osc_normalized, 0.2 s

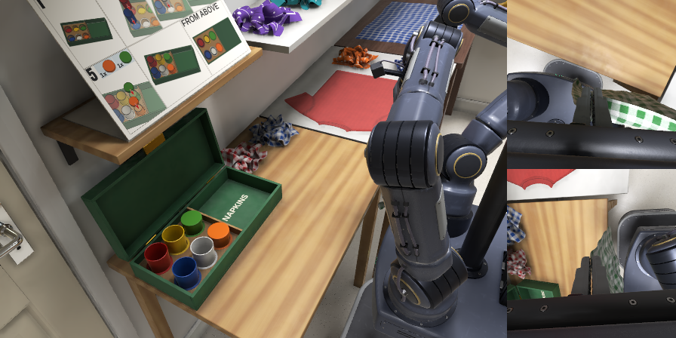R 218 -266 280, 26 1 -97, -97 -1 -26, 2. L 217 -38 281, 25 0 -97, 26 -96 7, 3. Base. Camera 93 744 802, 42 -65 -64, -87 -49 -8

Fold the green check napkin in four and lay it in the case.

[0.004, 0.000, -0.097, 0.000, 0.000, 0.000, 0.91, 0.003, 0.000, -0.103, -0.006, -0.004, 0.000, 0.90, 0.000, 0.000, 0.000]
